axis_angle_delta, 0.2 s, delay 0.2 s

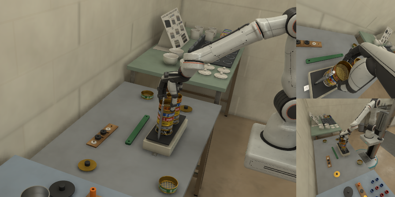R 584 59 969, 0 0 -100, 70 -71 0, 73, tips 22 18 177, 34 112 178, 9 113 178, -14 61 79, -31 60 72. Base. Camera 224 1408 1688, 29 -84 -45, -93 -37 9

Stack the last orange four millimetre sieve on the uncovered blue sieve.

position: 0.0 -0.1 -0.9; rotation: 0.66 -0.04 -0.75 0.1; gripper: 5.8; thumb: 0.1 1.8 -0.2; index: -0.1 -1.0 -0.1; middle: 0.0 -0.9 -0.2; ring: 0.0 0.0 0.0; little: 0.1 0.0 0.0
